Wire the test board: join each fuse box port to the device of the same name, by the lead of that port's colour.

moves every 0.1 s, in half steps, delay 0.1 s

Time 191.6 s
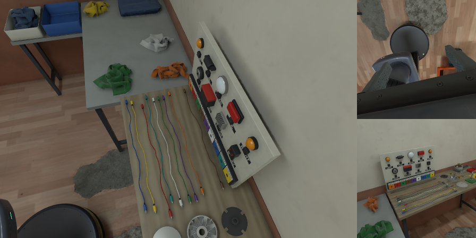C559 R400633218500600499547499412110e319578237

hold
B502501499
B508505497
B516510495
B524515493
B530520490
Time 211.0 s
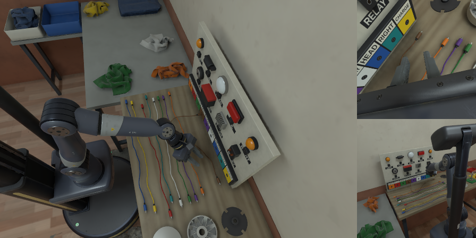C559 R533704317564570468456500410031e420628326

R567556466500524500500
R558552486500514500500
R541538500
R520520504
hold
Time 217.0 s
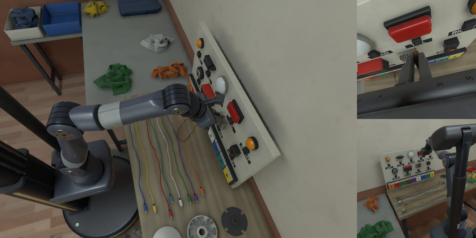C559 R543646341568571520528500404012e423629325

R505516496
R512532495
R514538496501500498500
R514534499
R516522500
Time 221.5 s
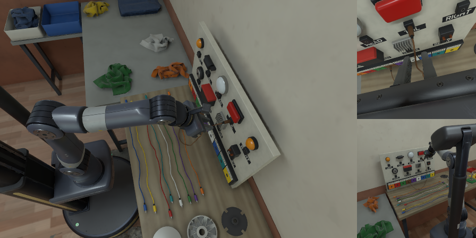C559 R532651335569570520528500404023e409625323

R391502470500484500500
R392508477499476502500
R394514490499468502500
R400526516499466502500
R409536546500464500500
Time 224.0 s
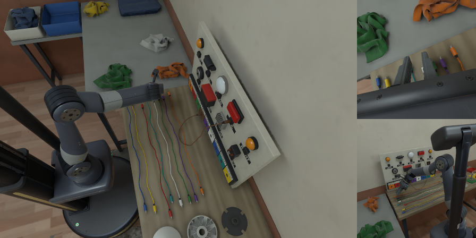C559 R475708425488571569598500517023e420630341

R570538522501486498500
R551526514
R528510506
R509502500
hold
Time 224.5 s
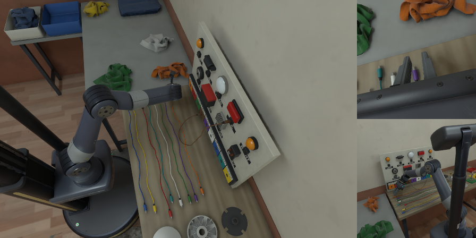C559 R491717432479571567596500529023e438641351

hold
R512510500
R523524499
R525534500
R519534499
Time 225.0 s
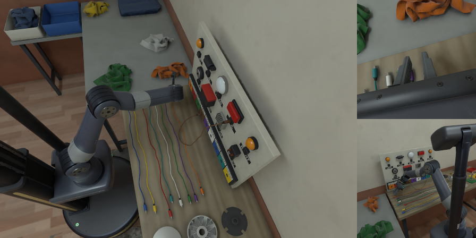C559 R493720432480571567596500529023e441643352

R510532499
R504526497
R499520497
R498516499
R498508499
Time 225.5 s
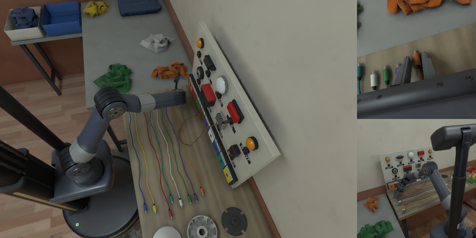C559 R496728432480571567596500529023e445646354

hold
R498502499500502500477
hold
hold
hold
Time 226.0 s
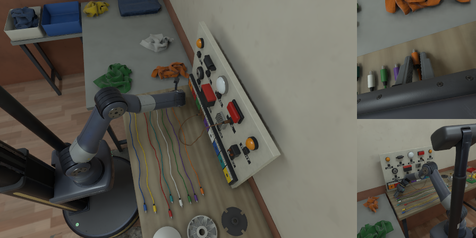C559 R497729432481571568596499528018e445646354

hold
hold
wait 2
R491478495
R487456495499502502500
R487452495500514500500
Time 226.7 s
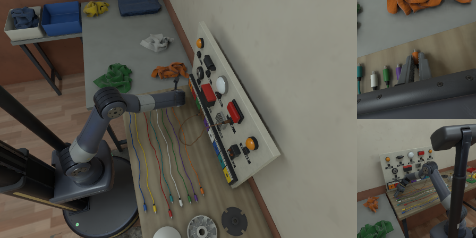C559 R496726432480571568596500528012e444646354

R489468496500528500500
R489476496500536500500
R488478493500538500500
R489478494500536500500
R491478495500536500500
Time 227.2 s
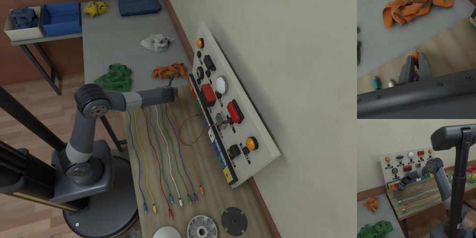C559 R493718431500571571600500500012e433637349

R496476495500536500500
R497476496500536500500
R502478496500536500500
R504478497500536500500
R504476497500536500500
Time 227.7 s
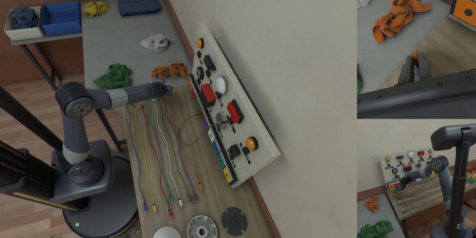C559 R492713430521571567595500470012e422631345

R504476497500536500500
R506478497499536502500
R508478498499538502500
R507478499500538500500
R510478499500536500500
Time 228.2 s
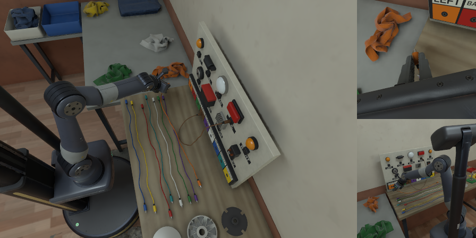C559 R494707430544571555578500437012e415629344

R513480498500536500500
R516482500500538500500
R518486501500538500500
R520488502500538500500
R522492501500538500500
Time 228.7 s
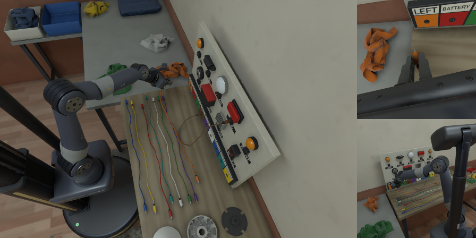C559 R498702431560571537552500415012e414630347

R523496503500536500500
R537504507500528500500
R551512512501520498500
R558522511501512498500
R549524511
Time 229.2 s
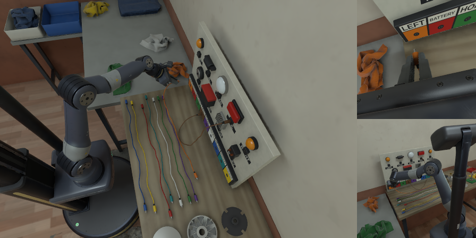C559 R508703433568571520529500404012e419634357

R529514505
hold
hold
hold
R505514498
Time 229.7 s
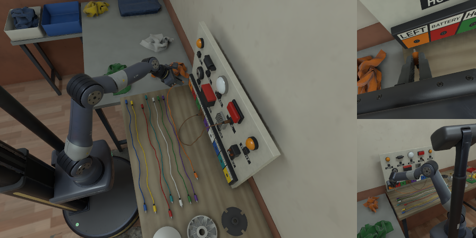C559 R514706434568570520528500404012e424638361

R514530496501500498500
R519536494
R518528496502500496500
R519518499
R520508502
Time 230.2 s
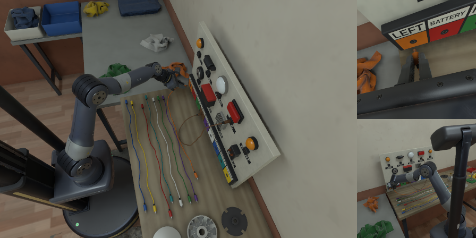C559 R518713434569569520528500404012e427640363

R517500502
R514498503
R512496502
R513498500
R513498500
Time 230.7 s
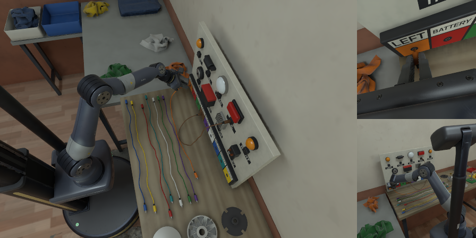C559 R522714435569569520528500404012e430642365

R515498501
R519498503
R521498503
hold
R515498501
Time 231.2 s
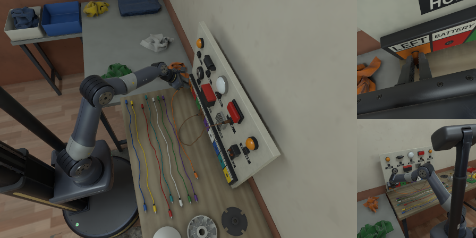C559 R524714436569570520528500404012e431644366

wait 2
R504498497
R496498495
hold
R496498495
hold
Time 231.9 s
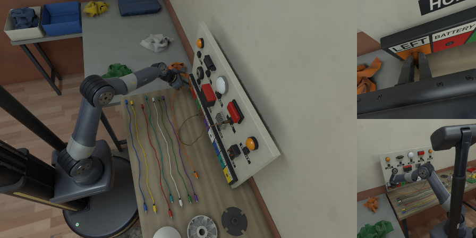C559 R524714436569569521528500404012e431643365

hold
R499498497500500500500
hold
hold
hold
R496498498500500500511
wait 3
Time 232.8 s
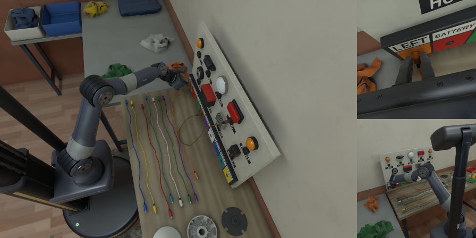C559 R524714436569569520528500404023e431644366

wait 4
R500496496
hold
hold
hold
R480488491
R458476484
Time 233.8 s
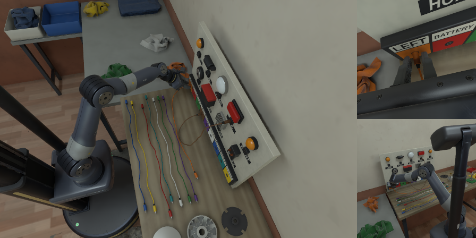C559 R524714436569569520528500404023e431643365

R430466478
R412464473
R401462469
R399466468
R401470469499506502500
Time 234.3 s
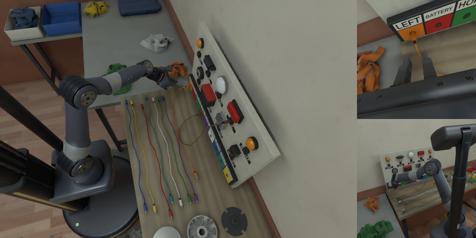C559 R505706430570569521528500404023e418634356

R400472466499514502500
R401474464499520502500
R404474455499526502500
R418478437499530502500
R436482417499532502500
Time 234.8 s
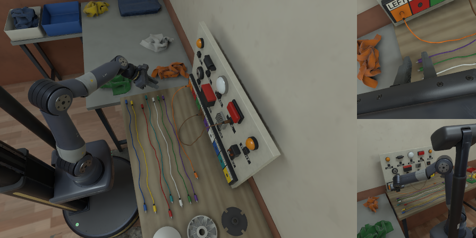C559 R479699421571569511515500401023e403627344

R466488399499532502500
R492496389500532500500
R517502386500532500500
R529506388499530502500
R533506388499532502500
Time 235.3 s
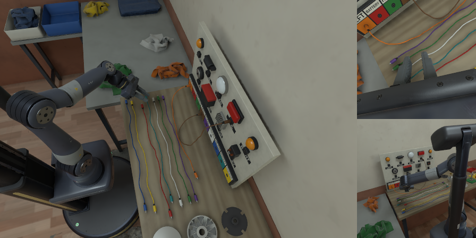C559 R470696398572569493489501401023e397624330

R532506390499532502500
R532506392500530500500
R532506390500530500500
R534506391500532500500
R533506393497532501500
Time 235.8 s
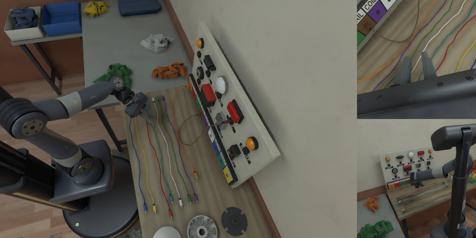C559 R480698366565570471459501409023e393624322

R533506393497530501500
R534506391500530500500
R534506391500530500500
R533506393500530500500
R535506394500530500500
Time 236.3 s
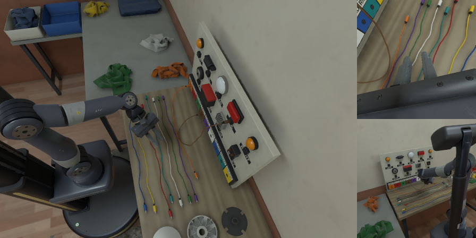C559 R487700340555570456438500422023e393624322

R539510398500530500500
R551516407498530499500
R565524422498528499500
R582534446500528500500
R591540470500528500500
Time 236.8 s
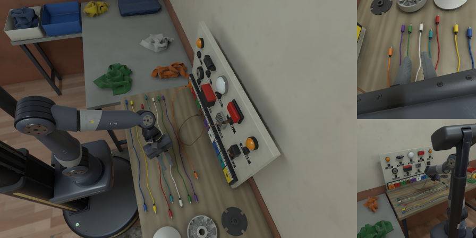C559 R500704311539571441417500444023e405625326

R593544496500526500500
R589542512500522500500
R572536519498512499500
R551526514
R526512507501500498500
